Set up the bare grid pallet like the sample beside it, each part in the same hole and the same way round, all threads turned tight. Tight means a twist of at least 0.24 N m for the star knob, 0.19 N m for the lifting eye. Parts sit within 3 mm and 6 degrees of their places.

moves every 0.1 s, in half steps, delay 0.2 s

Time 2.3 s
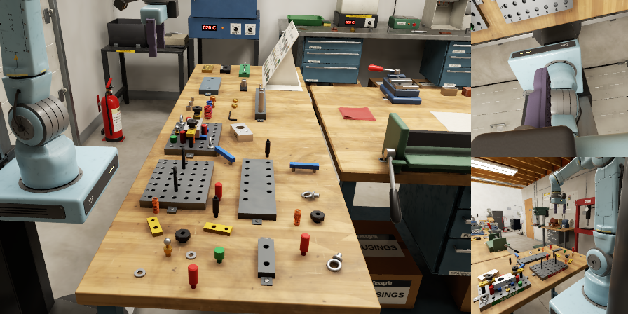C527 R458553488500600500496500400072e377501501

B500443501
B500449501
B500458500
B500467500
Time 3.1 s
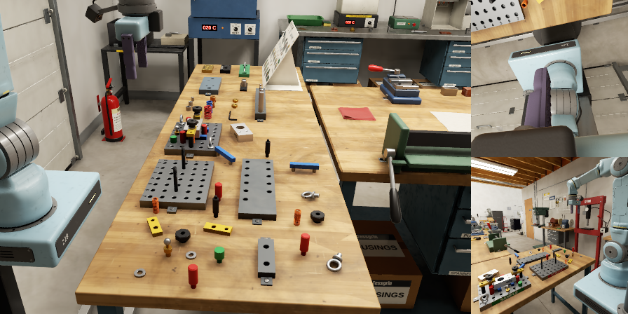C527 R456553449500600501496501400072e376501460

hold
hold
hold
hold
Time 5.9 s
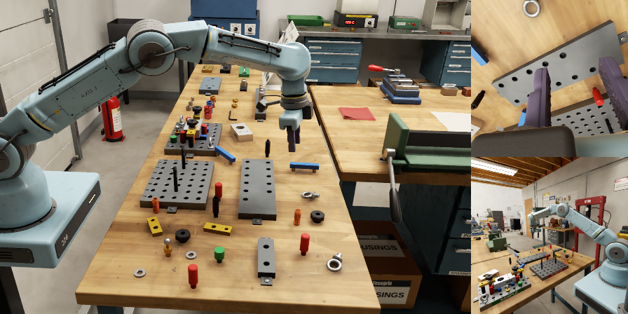C527 R543613490513599496465500406043e457548471

R543592521500506494500
R534596516500508494500
R522584509498508496500
R511566505499506499500
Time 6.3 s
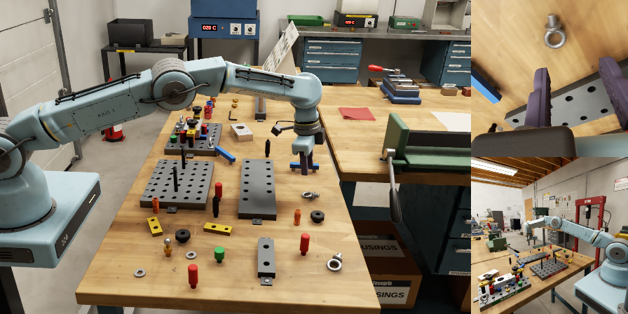C527 R553632495515599495460501408043e466570477

R506536503
hold
R500500500500500497500
hold
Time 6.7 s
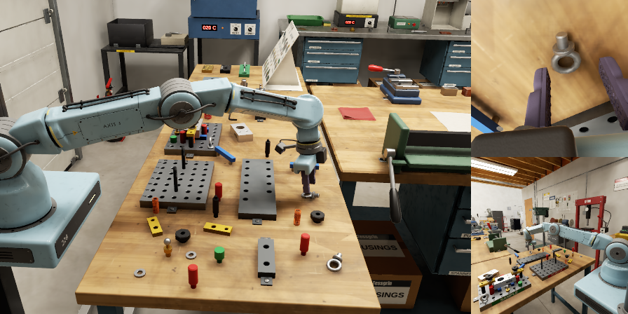C527 R555644496516599493457501410043e469582479

R499498499500500500500
hold
hold
R499508504
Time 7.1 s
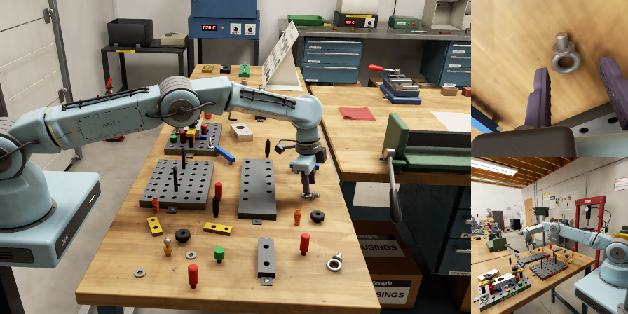C527 R555644496516598493457501410043e469581479

R497520506499500501500
R499530504
R500532500
R499528499
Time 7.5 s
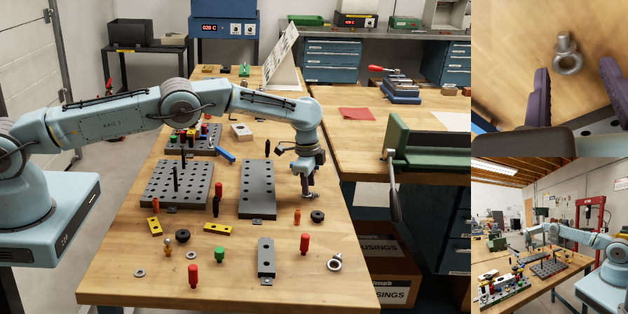C527 R555647497516598493457500410043e469582479

R499520499
R500512500
hold
hold
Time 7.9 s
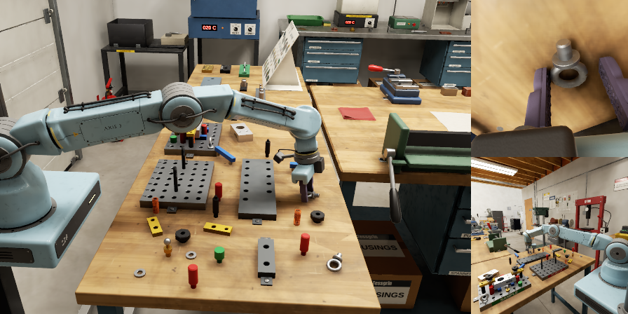C527 R555652497516598493457500410043e470585479

hold
R500500500500500500487
hold
hold
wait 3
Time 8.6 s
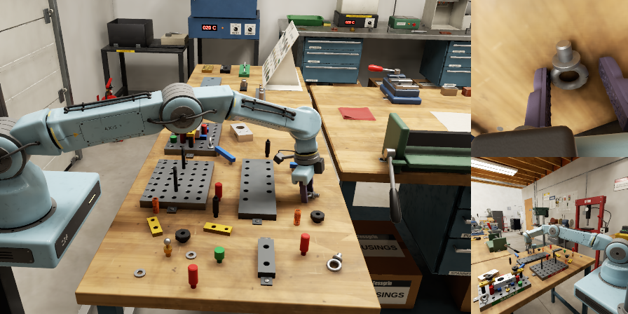C527 R555652497516598493457500410040e470585479

R497494500
R489474503500500503500
R478452506502502504496
R458448513503504503500e478412491
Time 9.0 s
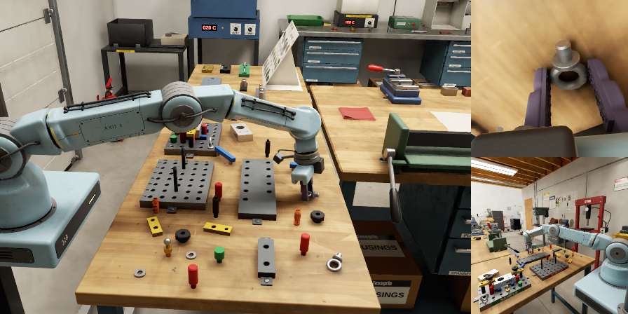C527 R554652497515599493457500410033e470585479

R440452518502504504500e469398490
R424454522502504504500
R412456527503504506500
R402458529503502506500
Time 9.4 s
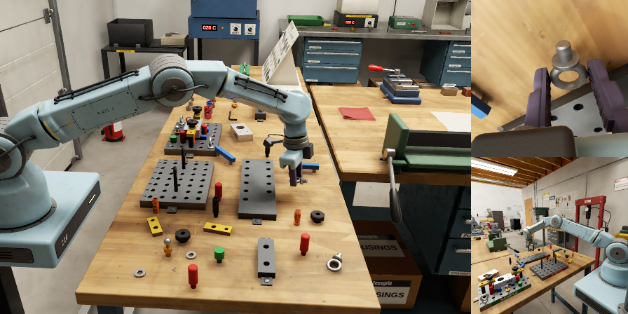C527 R542640501512599494454500411033e463562478

R398462530503502506500
R396464532502504504500
R395466530502504504500
R396470529500502506500
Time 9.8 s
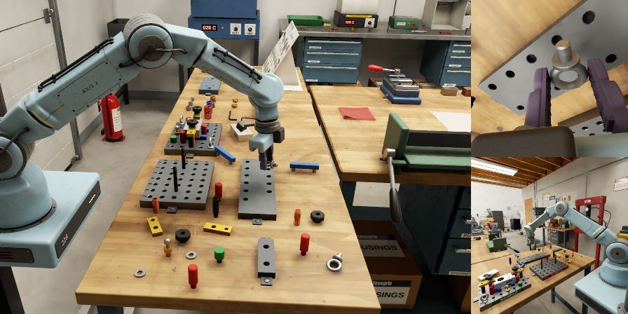C527 R523633506509599496453501412033e454546478

R396474532502502507500
R395476533503502506500
R394480532502504504500
R394484532502504504500
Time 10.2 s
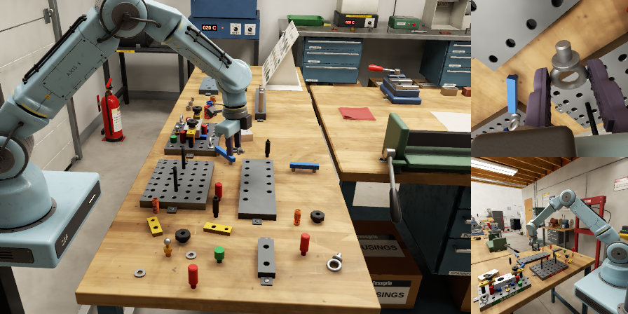C527 R500626513506600497451500413033e440531480

R395492533503504506500
R406502527504504507500
R429516521504504507500e483490501
R458522513503504506500
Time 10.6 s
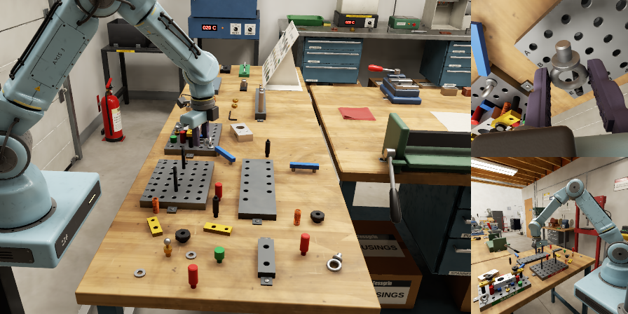C527 R477624520503600498448500415033e427521482

R483514506
hold
hold
hold
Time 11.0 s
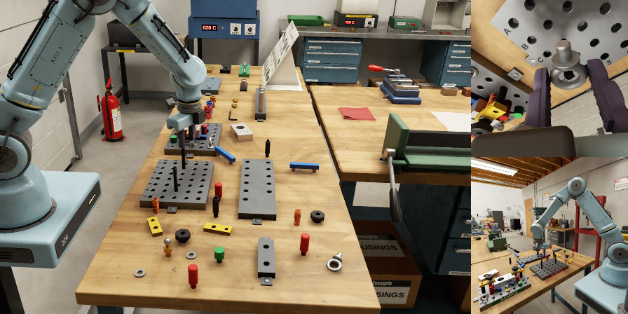C527 R469627522500600500446500416033e425520483

hold
R499510499499500499500
R499520499496500496500
R499522499491500486500
R501520499485500478500
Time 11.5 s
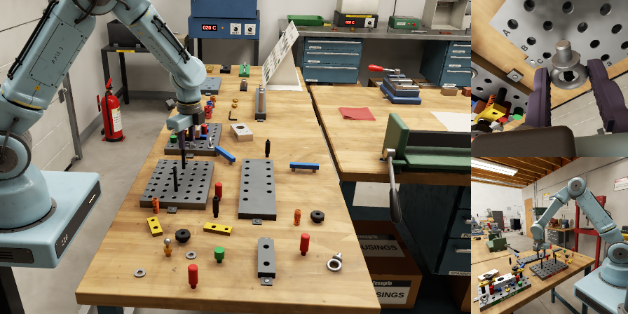C527 R469628522501600499446500416033e425520483

R500518500482500472500
R500518500484500474500
R504510498491500483500
R508496494496500493500
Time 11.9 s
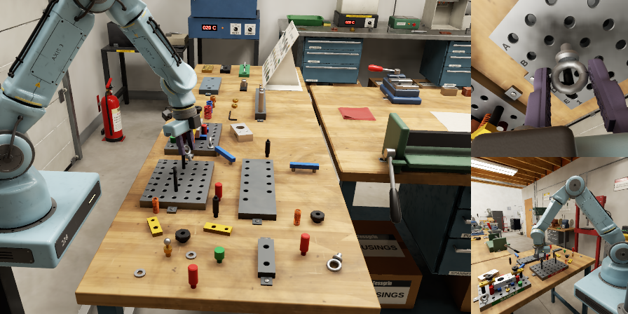C527 R469633522517598489446500416034e421521492

R507468496
R501438499500498500500
R499418501503494503500
R492416506503488506500
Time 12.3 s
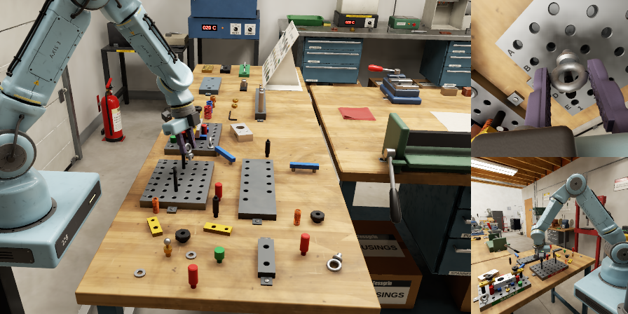C527 R470629521522597486446500416033e417520495

R463454522506472514500
R431508539509456520500
R420544548508452521500
R421560544505458521500
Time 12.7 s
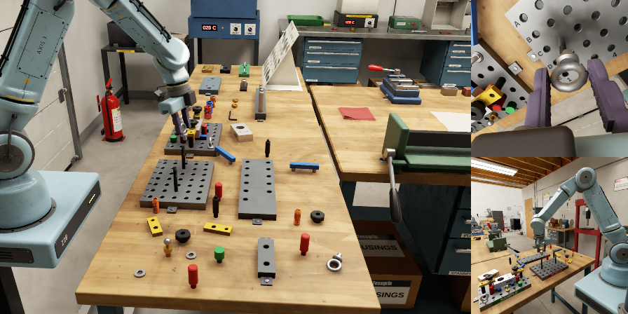C527 R465617524517598492460500408033e411514487

R439572533503462520500
R461576521503468517500
R482564508502480510500
R494544503
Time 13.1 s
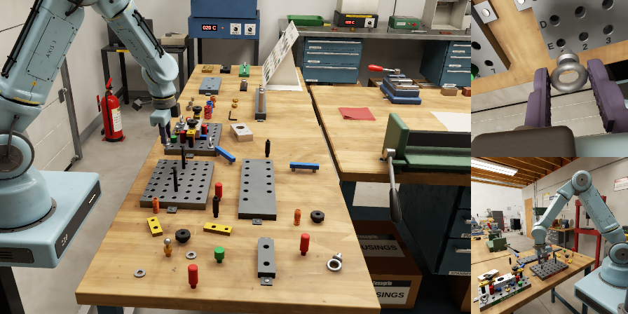C527 R450630533504600499490500400033e416516489

R497522500
R500506500500500500500
hold
hold
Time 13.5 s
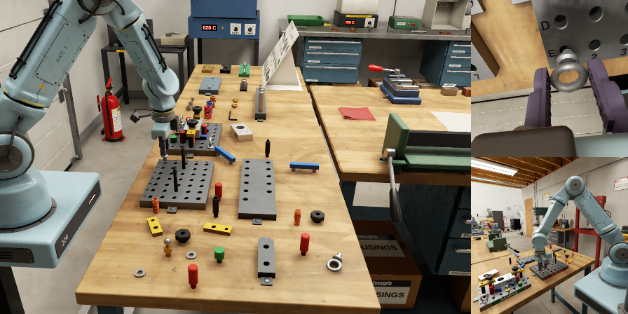C527 R449638533501600500496500400033e422521493

R500500500501502501500
R500500500507506504500
R500500500513510507500
R501504499510508507500
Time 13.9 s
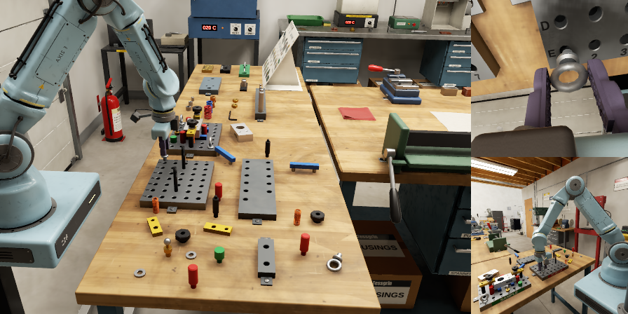C527 R449638533499600502494502400033e423522492

R500508500
R499510501
R500508500
R501508499
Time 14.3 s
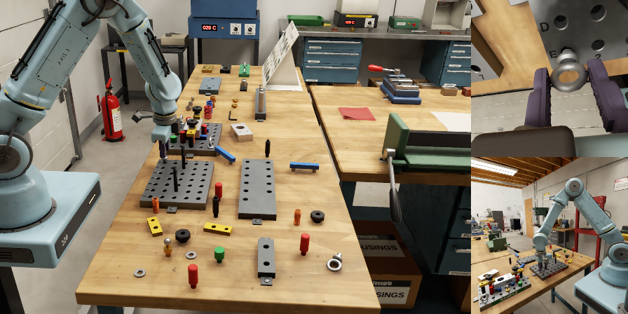C527 R449640533497600507490507401033e425522489

R500510500
R500510500
R500508500
R500506500
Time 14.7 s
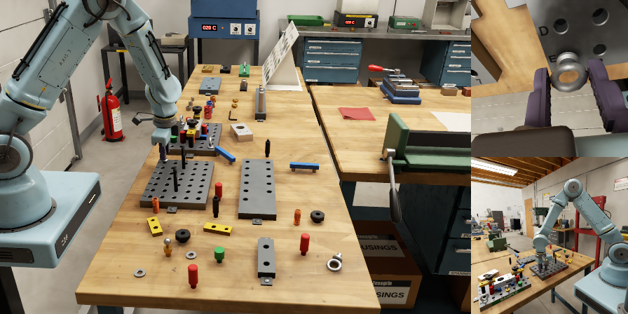C527 R449642533497600507490507401033e426523490

hold
hold
R500500500
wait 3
R500500500500500500514
hold
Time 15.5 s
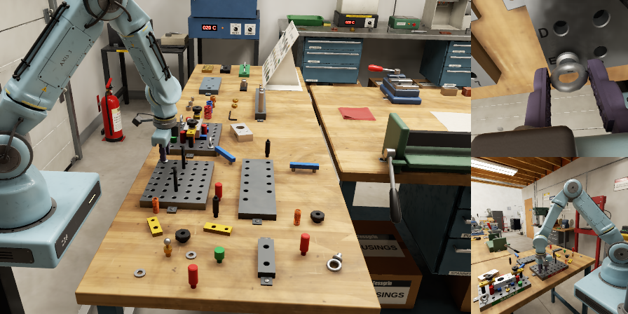C527 R449642533497600507490506401033e427524491

hold
hold
R500500503499498499500
R499502507491496495500
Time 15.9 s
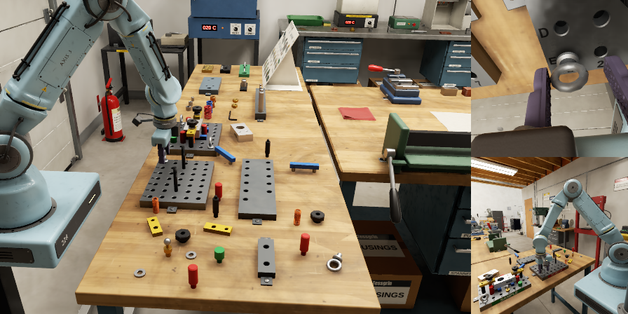C527 R449642533497600507490506401047e427524491

R504502507487494493500
R521502501
R529502483
R516500463499500499500
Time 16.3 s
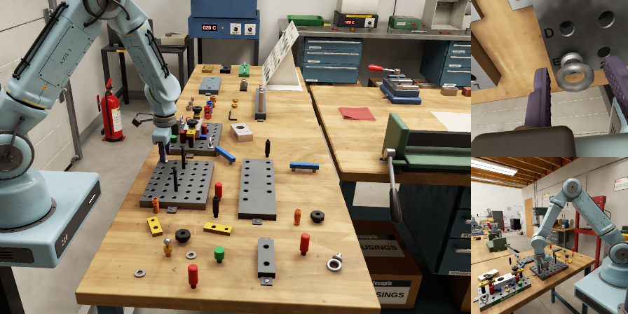C527 R450642535500600501494501400047e424524495

R496500452
R489500457500500500500
R488500469
R478500485
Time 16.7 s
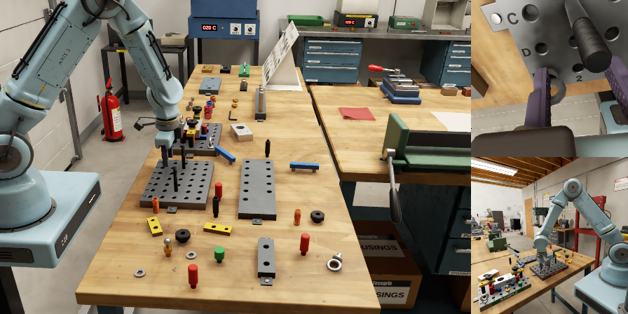C527 R452643527501600500494500400047e425523492

R472500495
R466502501
R469500510
R482500522
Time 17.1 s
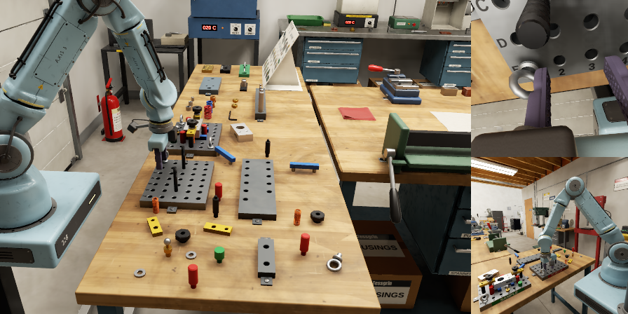C527 R447643524500600500494500400047e423521490

R494500530
R503502535
R512502531
R523500519
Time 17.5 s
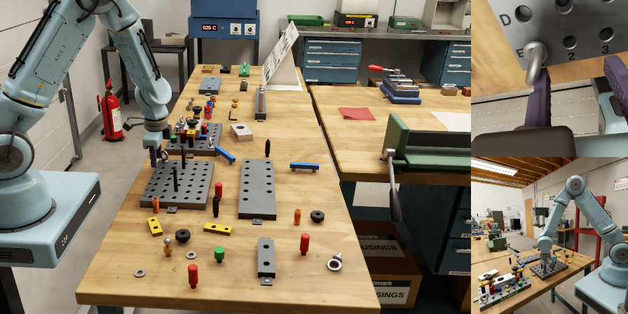C527 R444643528500600500494500400047e421521493

R531500505
R537500499
R531500490
R519500480
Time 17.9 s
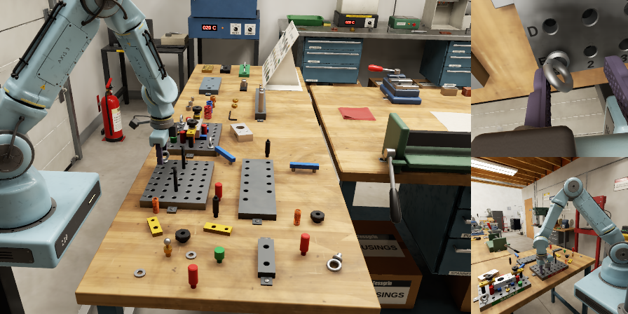C527 R449643531500600500494500400047e423523495

R506500470
R499500466
R489500468
R477500481
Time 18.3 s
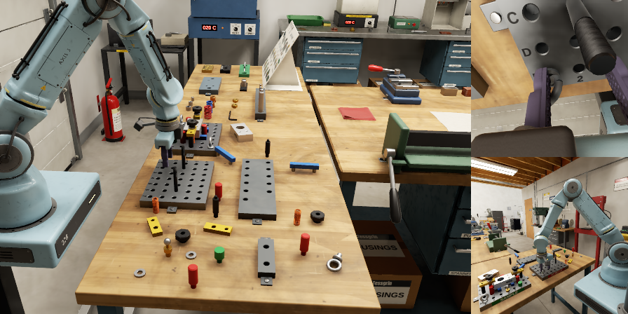C527 R452643527500600500494500400047e425523492

R470500494
R468500503
R469502510
R480502522
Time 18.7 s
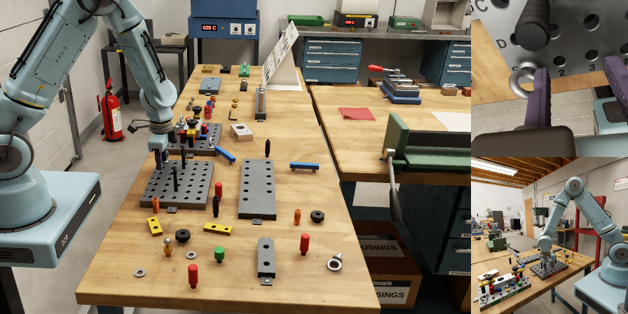C527 R448643524500600500494500400047e423521491

R493500531
R504500534
R512500531
R522500518
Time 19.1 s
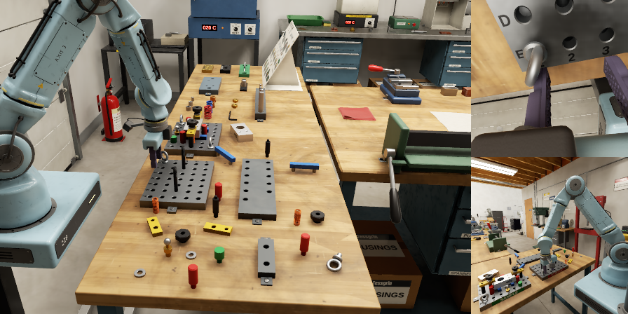C527 R444643528500600500494500400047e421521494

R530500506
R537500499
R534500490
R519500480
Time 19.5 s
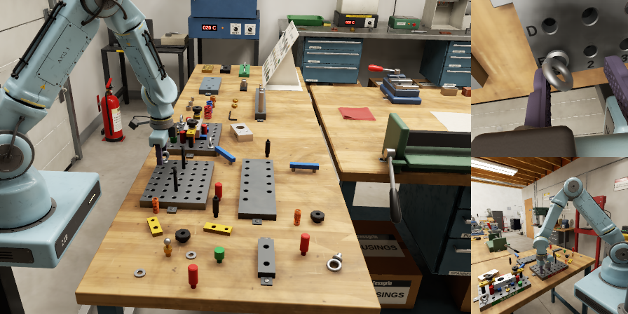C527 R448643531500600500494500400047e423523495

R508500471
R497502465
R489502468
R477500481
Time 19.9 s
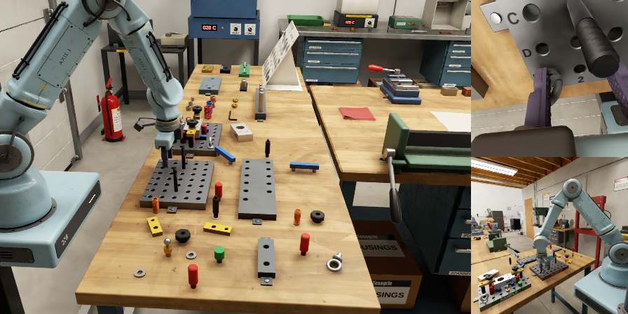C527 R452643526500600500494500400047e425523492

R470500494
R466500501
R469500510
R481500523
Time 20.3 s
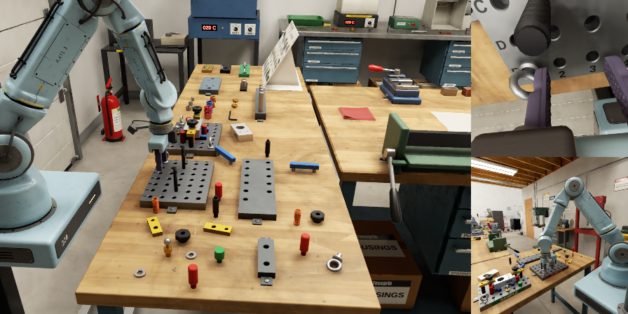C527 R448644524500600500494500400047e423522491

R493500531
R501500534
R511500529
R520502516e517510499
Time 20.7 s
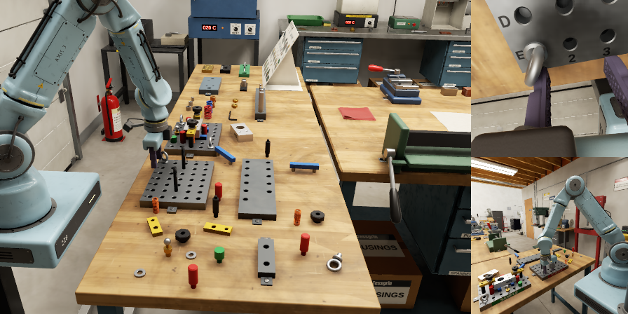C527 R444644529500600500494500400047e421522495

R524500503
R521500495
R514500494
R505502494
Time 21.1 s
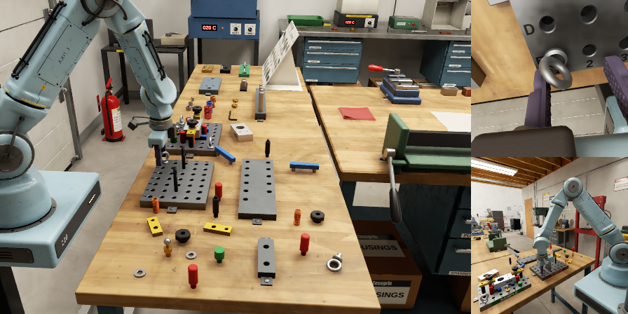C527 R448644531500600500494500400047e424523495

hold
hold
R501500496500500500460
R501500496500500500460
R501500496500500500460
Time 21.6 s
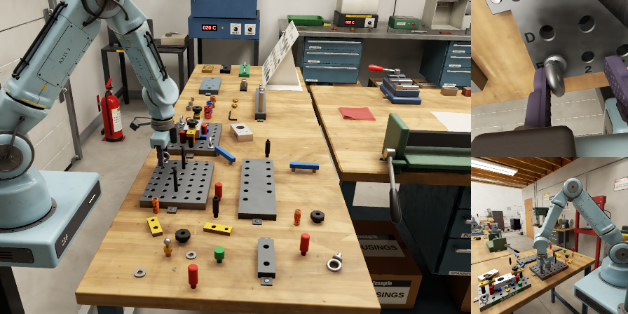C527 R448644530500600500494500400047e424524494

R500500497500500500466
hold
R501500499
R501500499499502499500
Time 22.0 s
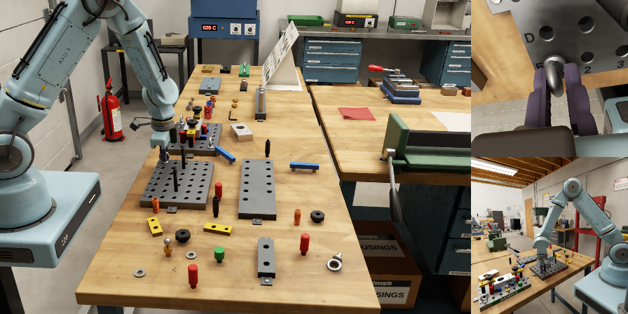C527 R448644530500600501494501400008e424523494

R501500499500528500500
R501500499500560500500
R501500499500576500500
R501500499500580500500
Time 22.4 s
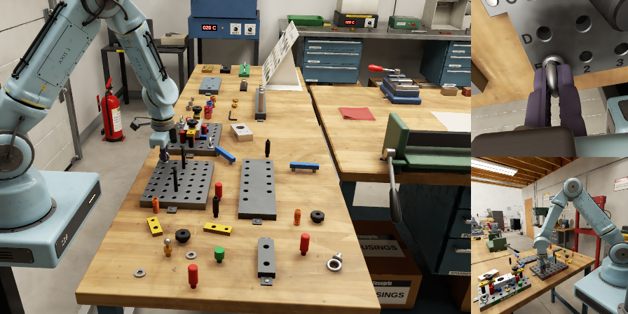C527 R448644530500600500486500401007e424523495

R501500499500582500500
R501500499500582500500
R501500499500574500500
R501500499500568500500
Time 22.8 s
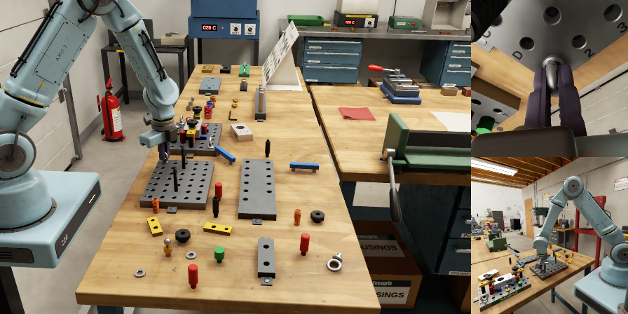C527 R449644530500600500433500426007e419523499

R501500499500558500500
R501500499500548500500
R500500500500540500500
R500500500500536500500
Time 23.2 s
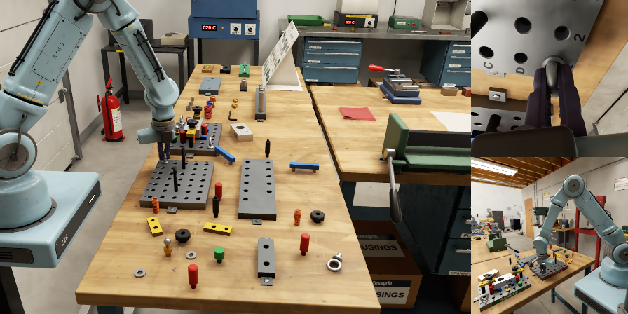C527 R449644529500600500405500468007e416523503

R500500500500532500500
R500500500500528500500
R500500500500522500500
R500500500500516500500
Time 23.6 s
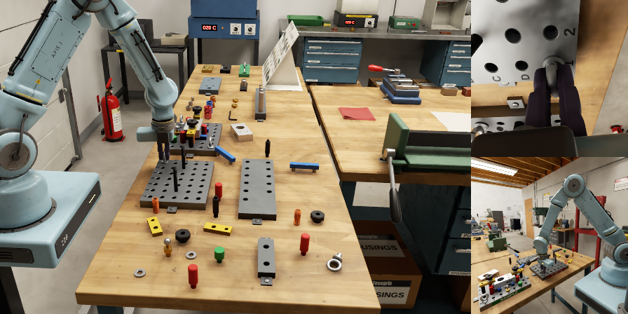C527 R449644529500600500400500496007e414523506

R500500500500512500500
R500500500500510500500
R500500500500512500500
R500500500500512500500
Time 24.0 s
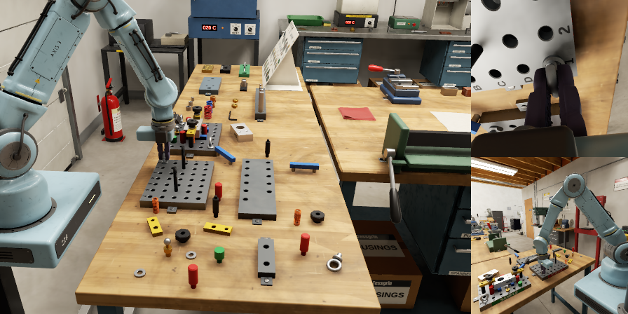C527 R449644529500600500400500507008e413523506

R500500500500512500500e504500496
R500500500500500500500e500500500
hold
R500500500500498500500
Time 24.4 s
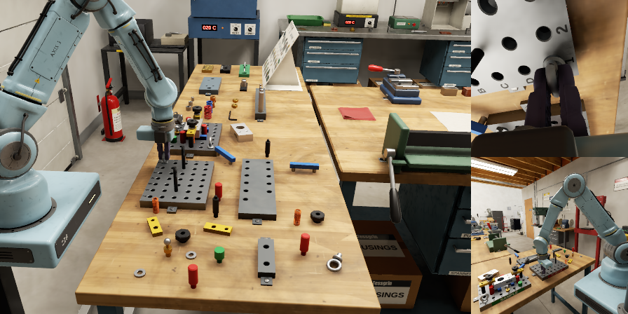C527 R449644529501600500401501513008e413523506

hold
hold
R500500500500502500535
hold
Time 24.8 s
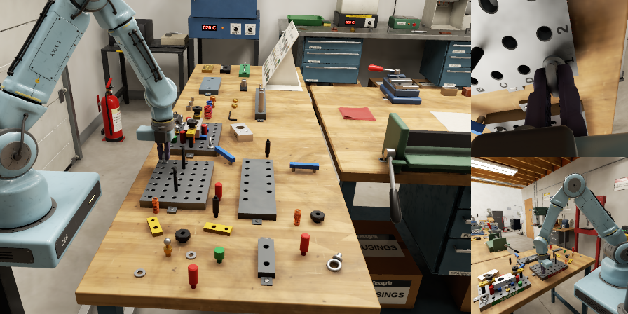C527 R449644529501600500400501510008e413523507

hold
hold
hold
hold
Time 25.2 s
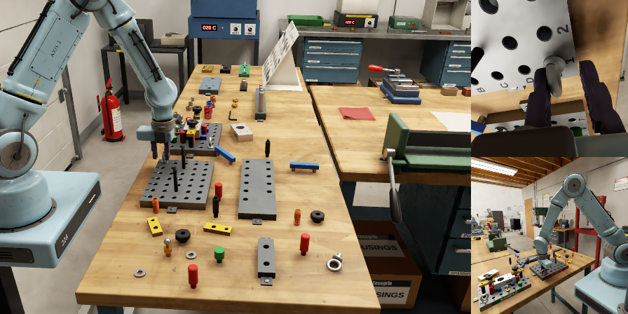C527 R449644529501600500401501510033e413523507

hold
R500498500
R503494500
R503474500
R501452499500496500500
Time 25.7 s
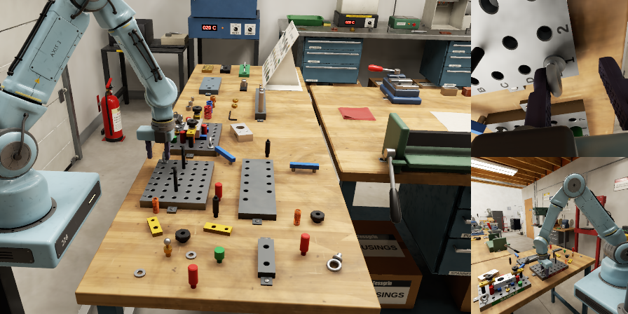C527 R449644529501600500401501511043e412523507

R508436491497476500500
R519432480494452500500
R540438460494438500500
R557448441493434499500
